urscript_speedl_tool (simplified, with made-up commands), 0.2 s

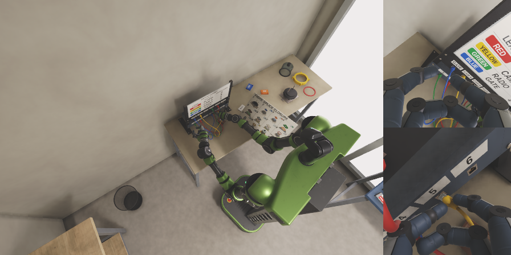R 166 1632 955, -31 71 63, 93 36 5, 0, tips 0 -8 143, 12 17 145, -12 -22 98. L -28 1401 678, -40 55 74, 51 -53 67, 0, tips 0 13 146, 12 -21 146, -12 22 97. Base. Camera 2552, -4 89 45, 100 5 0

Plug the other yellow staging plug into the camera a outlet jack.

right: speedl(in_tool([0.000, 0.000, 0.000, 0.00, 0.00, 0.00]), a=5)
right: rq_move(255)
right: set_thumb([0.000, 0.000, 0.000])
right: set_index([0.000, 0.000, 0.000])
right: set_middle([0.000, 0.000, 0.000])
left: speedl(in_tool([0.000, 0.000, 0.000, 0.00, 0.00, 0.00]), a=5)
left: rq_move(255)
left: set_thumb([0.000, 0.000, 0.000])
left: set_index([0.000, 0.000, 0.000])
left: set_middle([0.000, 0.000, 0.000])
set_base([0.000, 0.000, 0.00])
